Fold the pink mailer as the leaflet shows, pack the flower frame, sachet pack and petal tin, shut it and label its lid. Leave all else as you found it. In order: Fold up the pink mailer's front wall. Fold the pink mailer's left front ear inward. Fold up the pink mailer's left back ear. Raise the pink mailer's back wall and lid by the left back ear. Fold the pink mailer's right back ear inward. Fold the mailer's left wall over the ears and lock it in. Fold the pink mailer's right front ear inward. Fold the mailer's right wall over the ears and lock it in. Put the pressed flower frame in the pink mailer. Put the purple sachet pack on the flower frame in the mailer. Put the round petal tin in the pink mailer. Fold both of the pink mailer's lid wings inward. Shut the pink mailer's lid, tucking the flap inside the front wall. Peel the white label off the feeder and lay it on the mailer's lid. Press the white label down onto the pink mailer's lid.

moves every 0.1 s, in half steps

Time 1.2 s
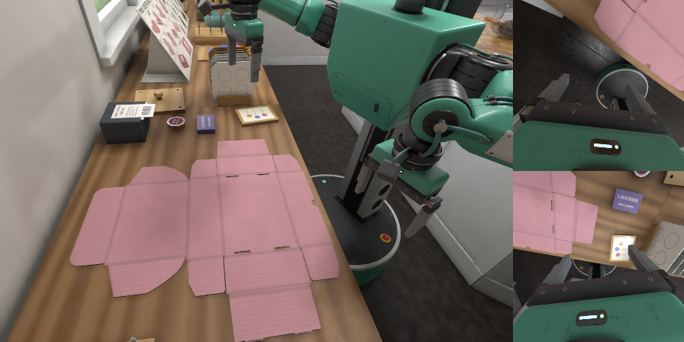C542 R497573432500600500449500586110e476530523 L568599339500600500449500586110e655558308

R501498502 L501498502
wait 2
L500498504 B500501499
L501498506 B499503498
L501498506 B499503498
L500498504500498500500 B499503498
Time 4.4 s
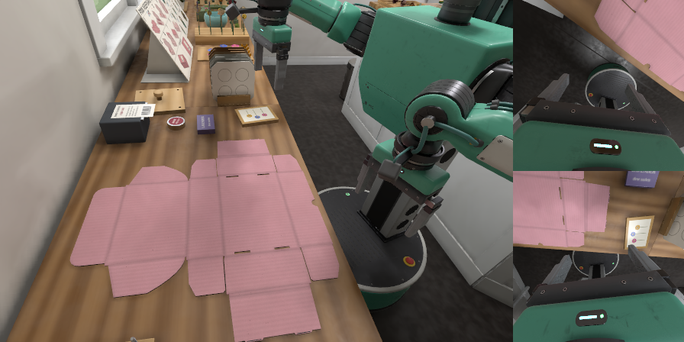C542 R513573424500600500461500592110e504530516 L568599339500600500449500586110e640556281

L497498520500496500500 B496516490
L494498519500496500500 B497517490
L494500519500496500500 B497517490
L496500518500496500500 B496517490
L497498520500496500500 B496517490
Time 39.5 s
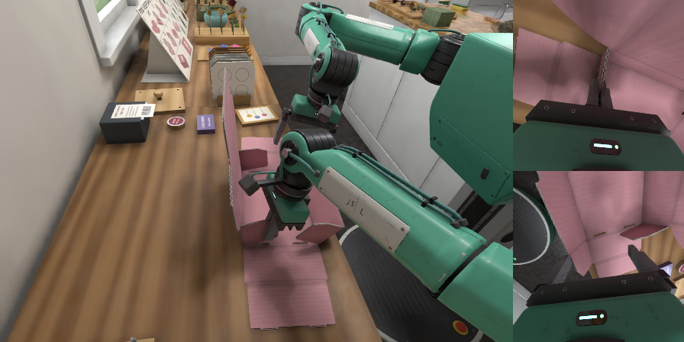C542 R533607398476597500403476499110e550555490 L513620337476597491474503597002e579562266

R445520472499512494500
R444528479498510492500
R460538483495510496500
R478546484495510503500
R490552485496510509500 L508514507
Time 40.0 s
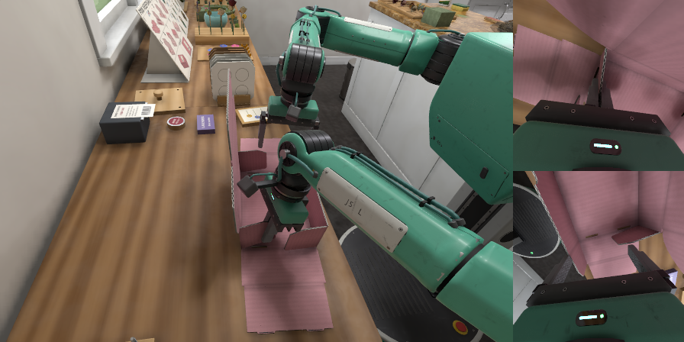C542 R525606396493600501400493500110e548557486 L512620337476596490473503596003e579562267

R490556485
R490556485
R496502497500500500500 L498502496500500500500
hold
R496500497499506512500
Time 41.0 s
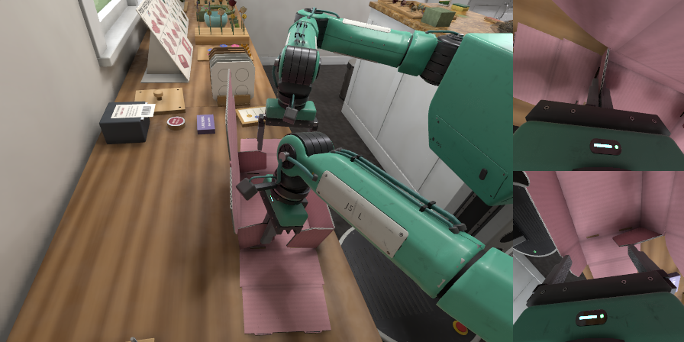C542 R524607395496600501400496499110e548558486 L512620336476597491473502596002e580562266

R504476500 L503522501
R520472492500506513500 L503526501
R543474483499512530500
R561484482499512534500
R563498492499506528500
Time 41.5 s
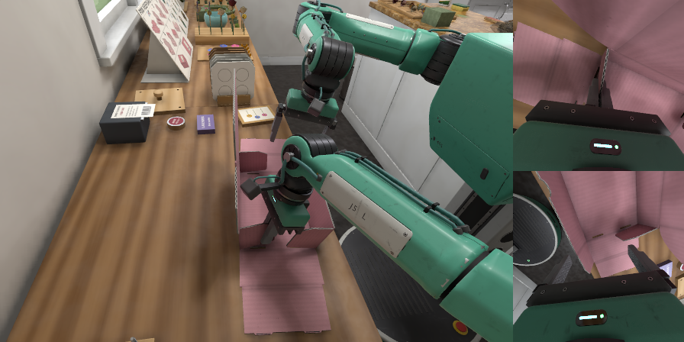C542 R533601393478598501403478506110e548553485 L512621336472596490472502596002e580563266

R542524499499502516500e499498498
R513548500
R500540500
R498518501
hold
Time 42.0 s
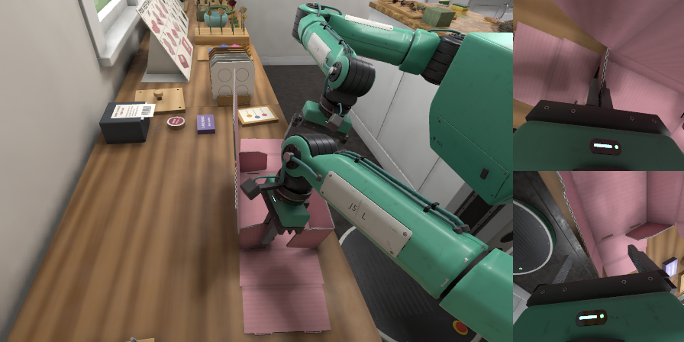C542 R538608392471596501405471507110e547555484 L512621336472596490472502596002e580563266

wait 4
R498500501
R496502500
hold
R500500500
hold
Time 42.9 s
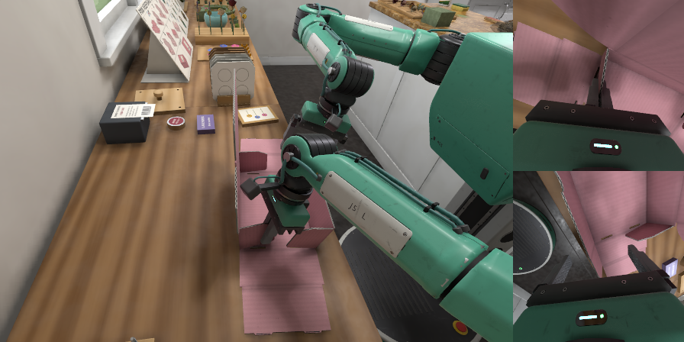C542 R538608392471596501404471507110e548555484 L512621336472596490472502596002e580563266

R498500501
R470500498500502496500
R435500495499502489500
R430502495498502483500
R447504498499502480500
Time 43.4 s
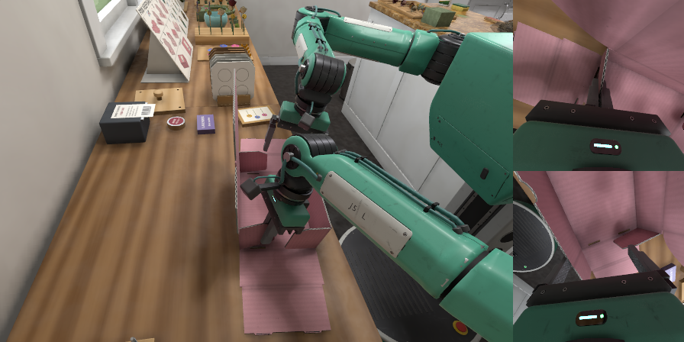C542 R526608392481598501402481508110e547557484 L512621336472596490472502596002e580563266

R470508499498500483500
R488514499499500489500
R497518499500500496500
R499524498501500497500
R497524499 L503522501
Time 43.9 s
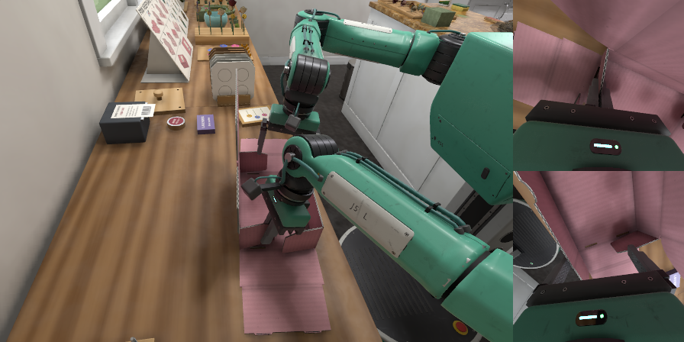C542 R524610391486599500401486509109e547559483 L512621336471595490472501596002e580563266

R497522499
hold
hold
L498504496499502489520
L495482494499504489500
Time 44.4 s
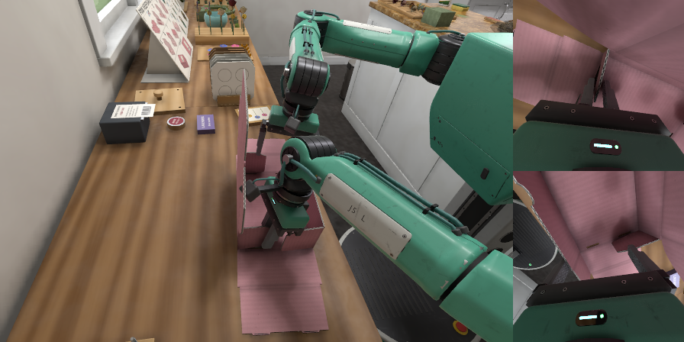C542 R523611391485599501401485509110e547559482 L512621336474596490473502596022e580563266

L491438496502510490500
L495408496503518489500
L501418484504528487500e508460494
L507442465505532484478e516474483
L514468427505520484500e531492464
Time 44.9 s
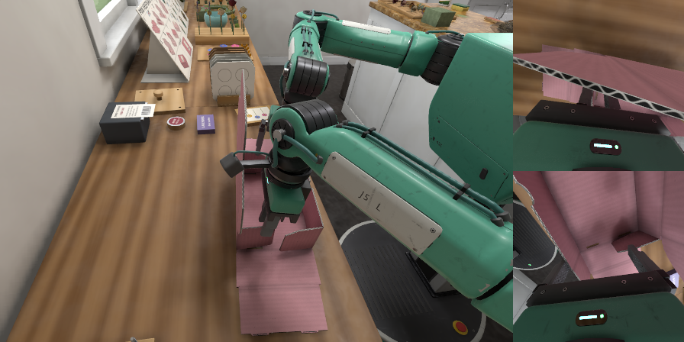C542 R523611391485599500402485508110e547559482 L511604332483598498492501600021e582555263

L522496399502508486500
L528522389503502487500
L534544395504500487500
L536554396505500484500
L536554400503500485500e551524458
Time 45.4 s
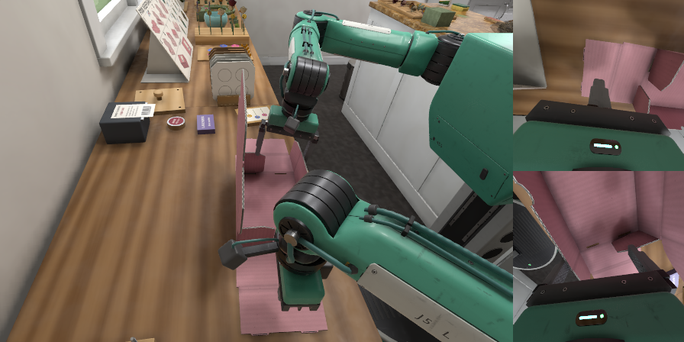C542 R523611391485599501401485508110e547559483 L519610303496600502496498600000e597561248

L524560416495498489500e535518473
L513566437488500495500e516520487
L504558469e504518495
Re499506498 L502542490
L500520500
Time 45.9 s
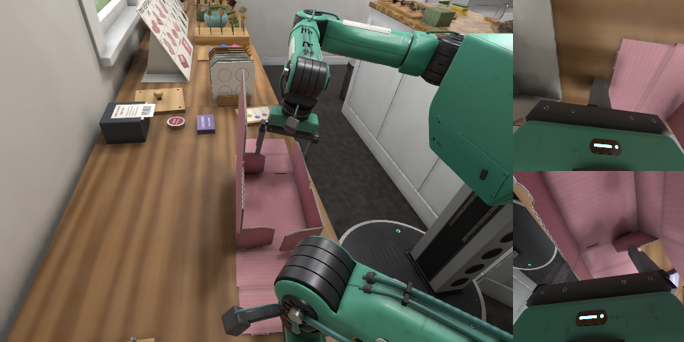C542 R523610391485599501402485508110e547558483 L522625289501600498496502600000e602565244

hold
hold
L499508507499498498500
L497504515
L496504527
L496502536503500501500
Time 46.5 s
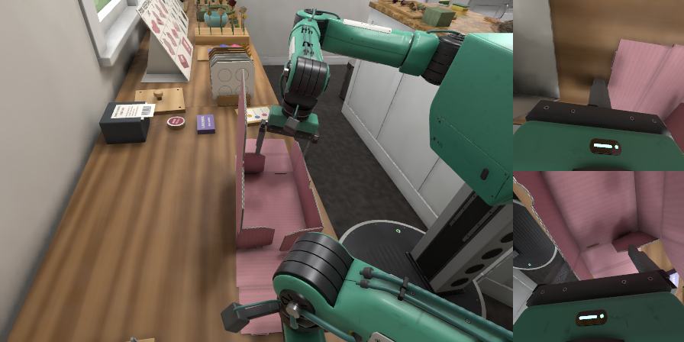C542 R523611391485599501402485508110e547558483 L522625290501600498495502600000e601565245

L499490528510500502500
L499478516519500502500
L498466519523500502500
L498462523521500501500
L499462528517500502500
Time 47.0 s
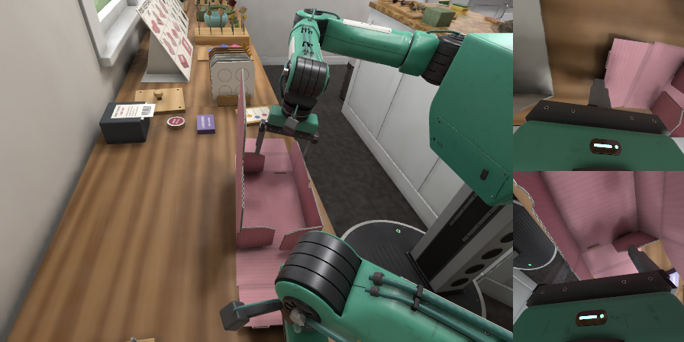C542 R523611391485599501402485509110e547558483 L521619294501599511494489599000e603565244

L498466530513502503500
L497470533512502501500
L497474529
L501492497496500500500
L502512461479500499500
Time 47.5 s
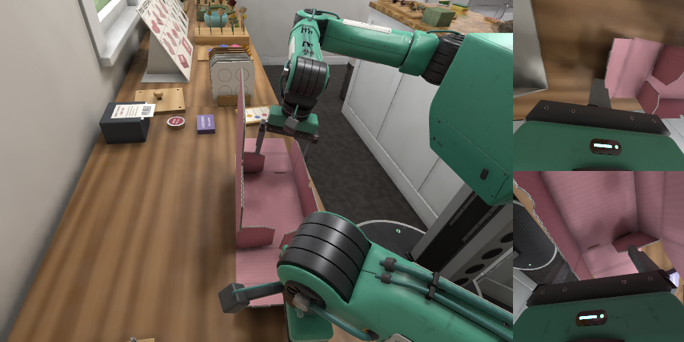C542 R523611391485599501402485509110e547558483 L521613297500599515495485599000e602564244

L502532456475500499500
L502546470479500499500e497504504
L503548492488500499500e494508505
L500536509
L499516521505500502500
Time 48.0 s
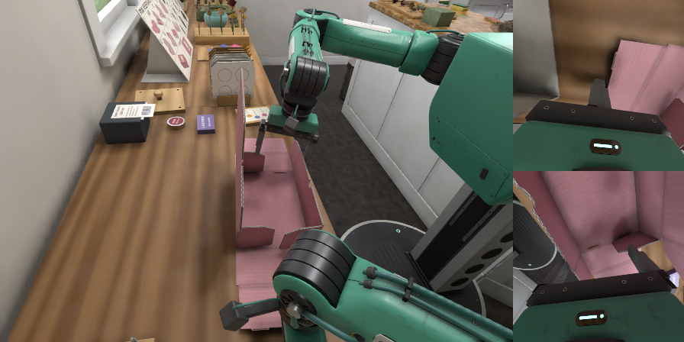C542 R523611391485599501402485509110e547558483 L521623291501600501495499600000e602565244

L499498528519500502500
L499484528534500505500
L498476530546498510500
L498470539548498511500
L496470549546498510500
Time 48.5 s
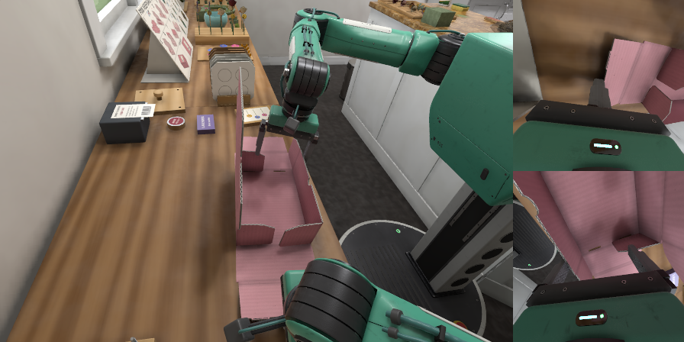C542 R523611391484599501402484509110e547558483 L521619297495595531494468595000e608570240

L497470555543498509500e516518492
L495470556539498507520e509514495
L490464546537498506500
L483462536534498505535
L483464536528496506500
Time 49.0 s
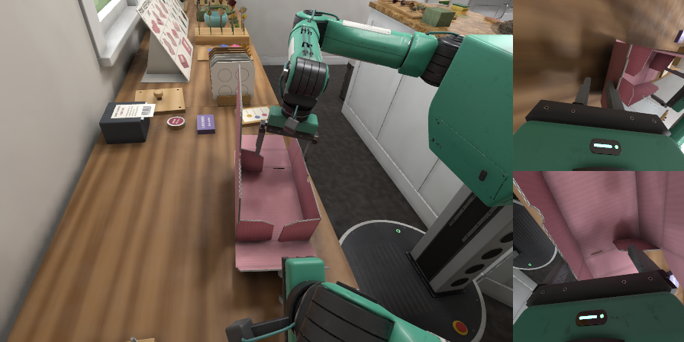C542 R523611391485599501401485509110e547559483 L519612308489579560495439579030e611574239

L485472546520494508518
L488478551511494508500
L488484556504494507500
L486488565500492509500
L484494574498492510500e472492516
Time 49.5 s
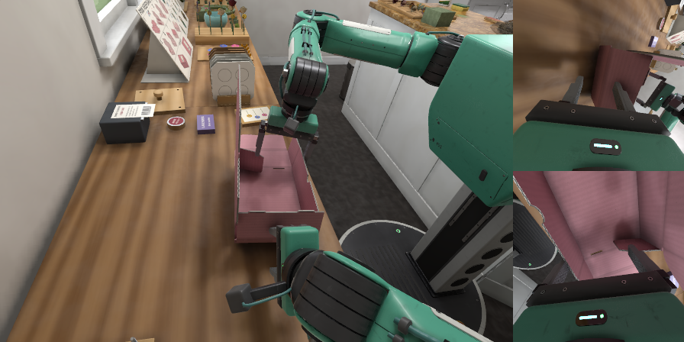C542 R523611391485599501401485508110e547559483 L515605323480570569496429571058e608575241

L487504579498494505500e466494522
L491512574
L498512548
L500504518
hold
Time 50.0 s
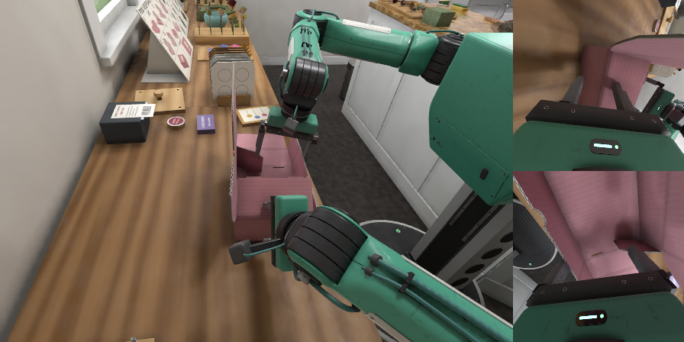C542 R523611391486599501401486508110e547558482 L513606336476569568496429571058e601575245

hold
R504514503 L499486507
R501516502499500494493 L497474511
L496482522500502500500
L497502533
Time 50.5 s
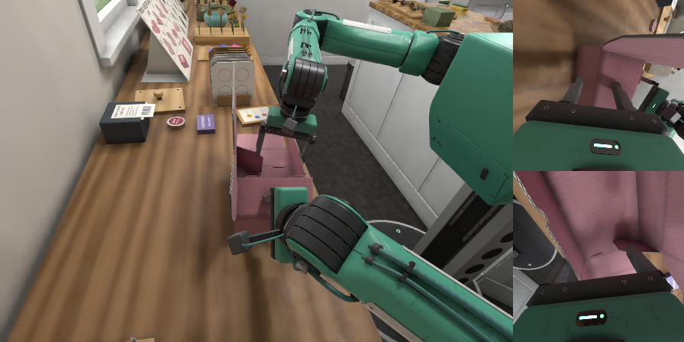C542 R522611391485599501401485508104e547558482 L512603338476570568496430571058e600574246

L497516533
L499522525496500500497
L499520516477496503500
L501516511458494506497
Re499512498 L504514507448494509500e465438527
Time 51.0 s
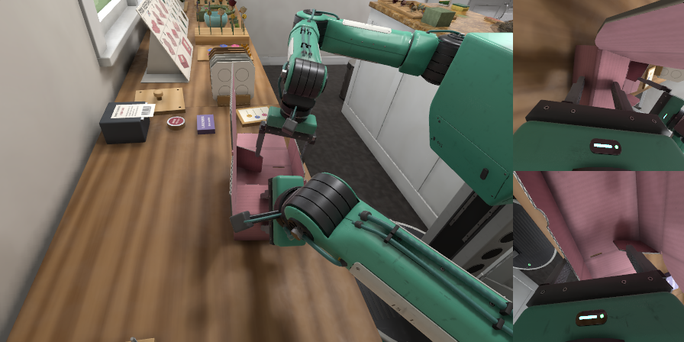C542 R522611391485599501401485508104e547558482 L512607344474578556496441581052e595570250

L504514507446494510497
L504516503446494510500
L504516503451496509500
L503512501469498505500
hold
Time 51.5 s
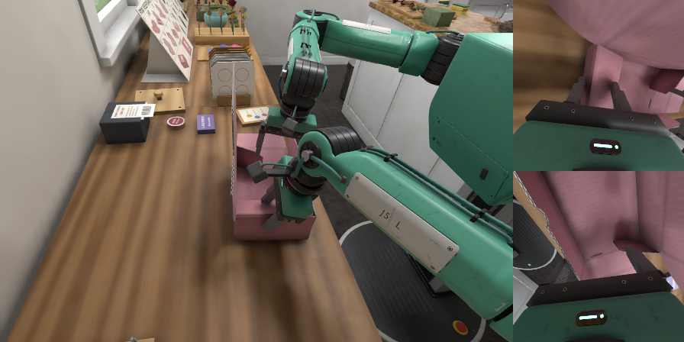C542 R522611391485599501401485508104e547558482 L512610345464591520496478597049e586558259

hold
L501502497
hold
hold
L503518496482498505496
L504534495465498511491
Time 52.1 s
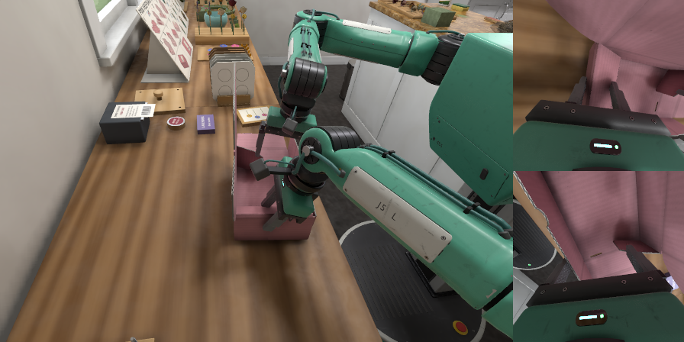C542 R522611391485599501401485508104e547558482 L513613344461592509495488599041e585557260

L503544496468500512500e475490531
L500546496480500510490e486504516
L500534487491500509500
L502520486498500505487
L502502481
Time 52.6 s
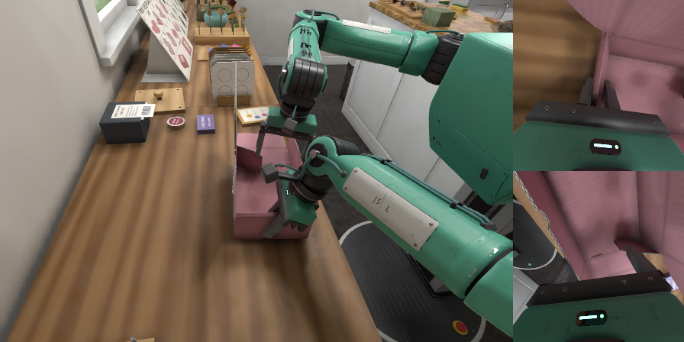C542 R522611391486599501401486508104e547558482 L513620342454589498496500600020e582557263

L501496484500500500490
L501490484497498499490
L501488488
R504514503 L501494493
L500502496500500500496
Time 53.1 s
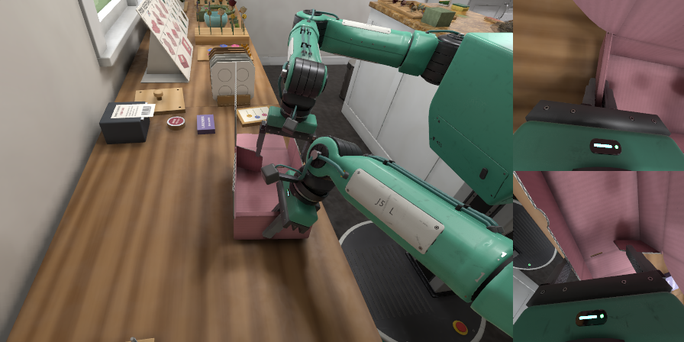C542 R522611391485599500401485508103e547558482 L513619340454589498495500600011e583557262

L500514496
L500524496
L501534497
L501544497
R500510500 L501540497
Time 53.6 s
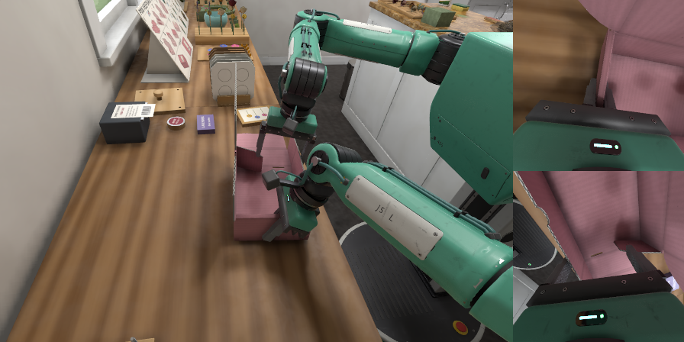C542 R522611391486599500401486508103e546559482 L513622340453588497495500600009e583559261

R497504499
R497500499
R496496500 L499532498
hold
hold
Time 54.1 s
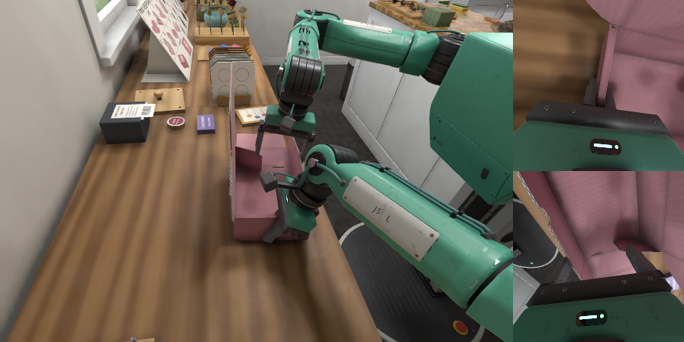C542 R522610391488599500401488508103e546558482 L513623340456590498495500600010e583559262

hold
hold
L497530499498500505497
hold
hold
hold
L497532499
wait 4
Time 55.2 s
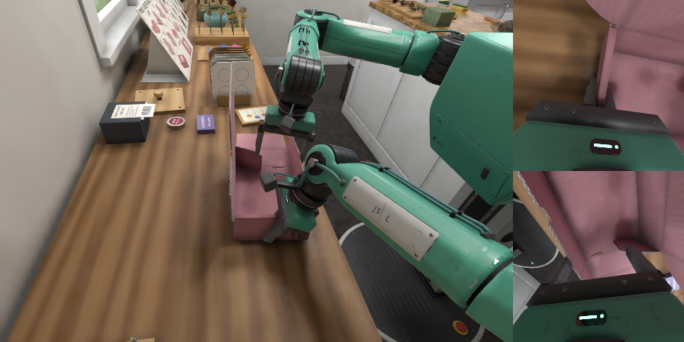C542 R522610391488599500401488508103e546558482 L513623340456590497495500600009e583559262

R506460504500504500460
R514422509496510500460
R518436522488526504460
R519474537483542506460
R518492545479552507460e529502566
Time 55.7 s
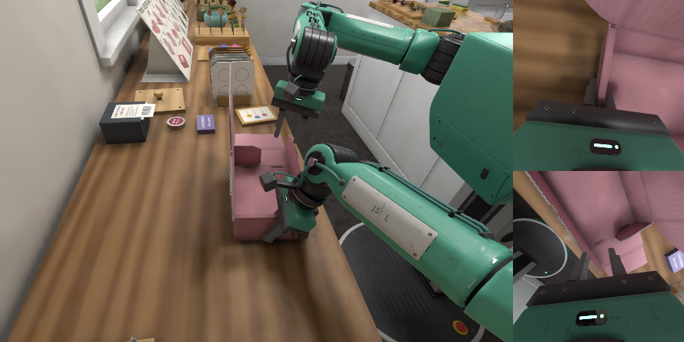C542 R526599397484598494406486533028e550555490 L513623340456590497495501600009e583559262

R517494543479552507461
R519498537477552503500 L499532498500502504500
R522504529477552498500
R522506525476552497500
R523508522475550495500
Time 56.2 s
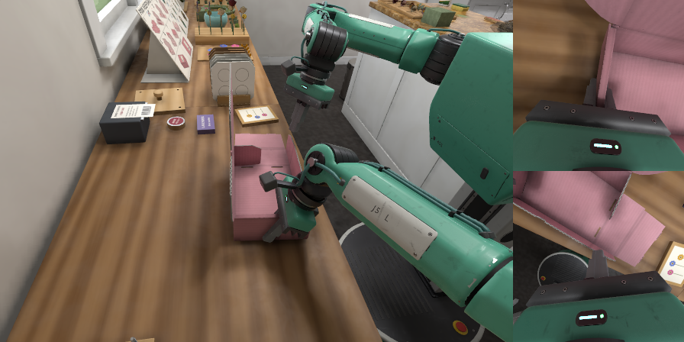C542 R532599406476595482434498576000e558558506 L513623340456590497495500600009e583559262

R524508521475550495500
R523508519474550493500e533512542
R523508519474550493500
R523508522475552495500
R523508522477550494500
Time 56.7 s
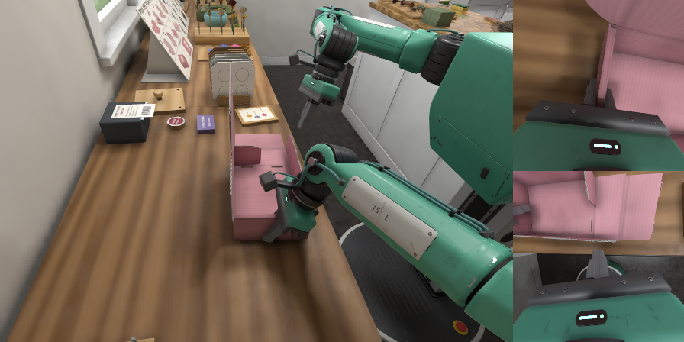C542 R538601412469591472477522595000e568562518 L513623340456590497495500600009e583559262

R521516519477546494500
R509554509485530497500
R493584499495512498500
R461564493e493526490
R431520488500500500500e482504482
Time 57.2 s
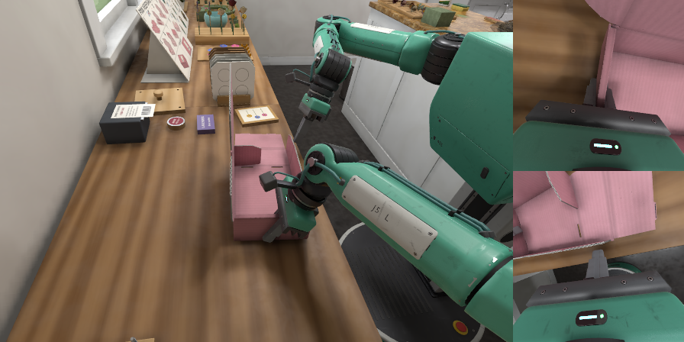C542 R534615414466589469496531595000e572570522 L513623340456590497495501600009e583559262

R423500477e469500466
R427498463e460504458
R442498444500498491500e448500439
R463498429502494481500e442498426
R491498421502492474500e445494423
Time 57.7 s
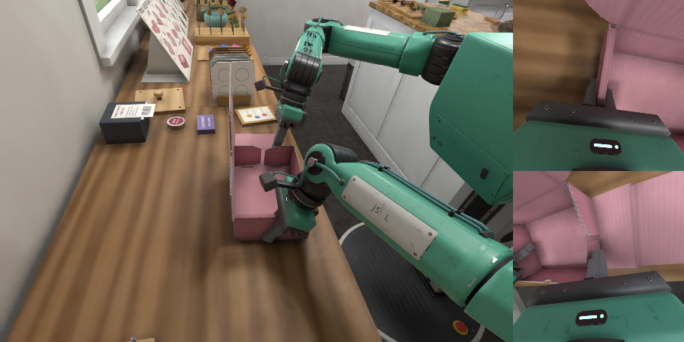C542 R520614402474591469496531595000e560569508 L513623340456590497495501600009e583559262

R518500421501490470500
R542498433501490470500
R550500452501492475500
R508500498499498498500
R458500546499506521500
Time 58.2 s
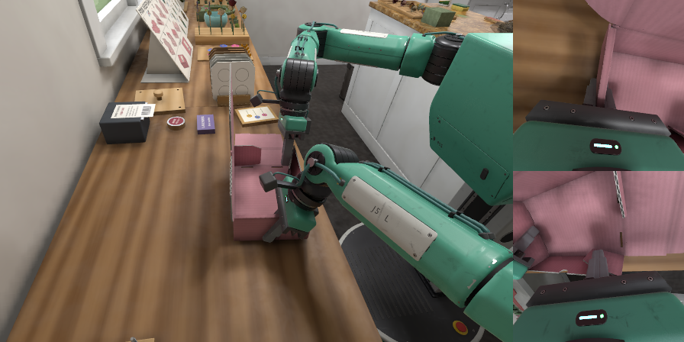C542 R524614390491595469496531595000e552570496 L513623340456590497495500600009e583560262

R446500593504508525500
R459502618511506517500e549488578
R469502628520502499500e544482563
R476502629526498485500
R478502628529496478500
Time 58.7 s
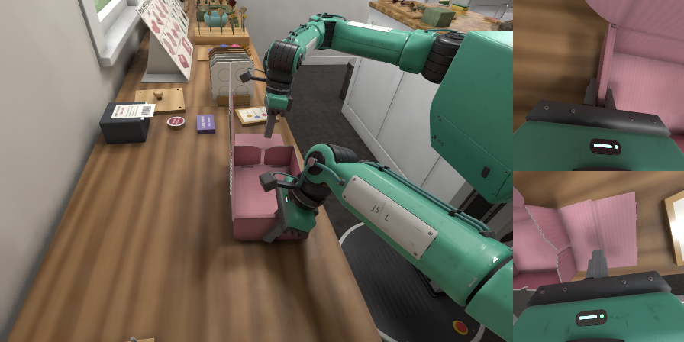C542 R516614420486597481496519598000e564567513 L513623340456590497495500600009e583559262

R479508625531496477500
R485530602526498485500
R492554576520500492500e512504514 Le498518501
R496556540
R497542513504500500500
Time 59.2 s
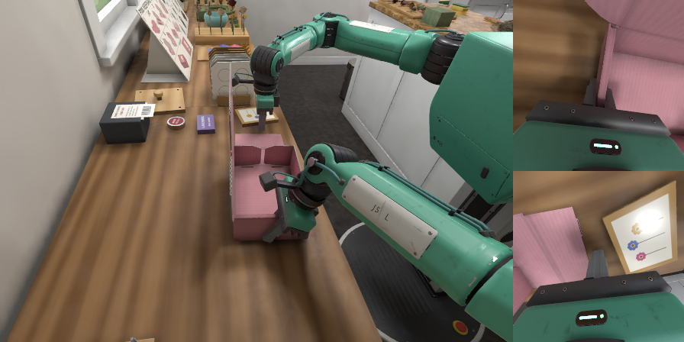C542 R512625444499600501496499600000e568567518 L513623340456590497495501600009e583559262

R500522500
hold
R501510497
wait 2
R495506491
R489502483502498499500
R490502471500498500500
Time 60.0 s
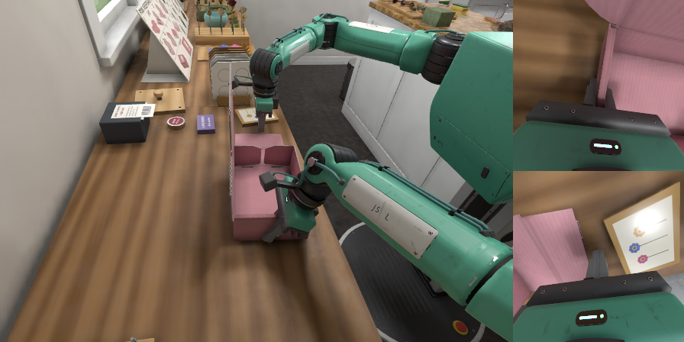C542 R511625443499600502495498600000e567568517 L513623340456590497495501600009e583559262

R495500469498498501500
R500490478489500501500
R501476488479500499500
R502466483477500498500
R502464479479500499500
